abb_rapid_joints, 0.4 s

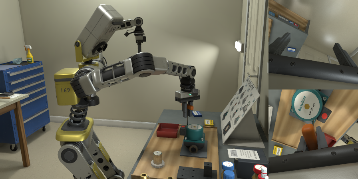R joints 112 23 -122 78 -64 74 110, 523 -142 170, 0 0 -100, -91 -42 0, 17. L joints 12 132 -1 93 133 -99 2, 311 448 404, 0 0 -100, 0 100 0, 110. Torso joints 400. Base. Camera 288 -1325 615, -1 97 -25, 100 0 -4
T_ROB_R: MoveAbsJ [112.4,23.5,-122.0,77.9,-64.3,74.0,110.3], vmax, fine, tool0;
T_ROB_R: g_MoveTo 17.2;
T_ROB_L: MoveAbsJ [11.8,132.1,-0.6,93.2,132.5,-99.2,2.1], vmax, fine, tool0;
T_ROB_L: g_MoveTo 110.0;
Set_torso [400.2];
Set_base [0.0,0.0,0.0];

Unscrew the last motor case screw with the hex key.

T_ROB_R: MoveAbsJ [109.4,25.4,-116.8,78.4,-68.6,76.8,60.1], vmax, fine, tool0;
T_ROB_R: g_MoveTo 0.0;
Set_base [-0.1,0.0,0.0];
